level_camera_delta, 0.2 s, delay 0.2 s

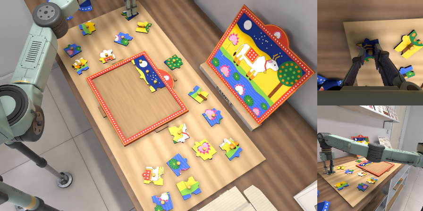R -129 906 975, 0 100 0, 48 0 -88, 24. Base. Camera 1764, 0 88 47, 100 0 0

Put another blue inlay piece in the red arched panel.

R500500500500500500476 B500500500
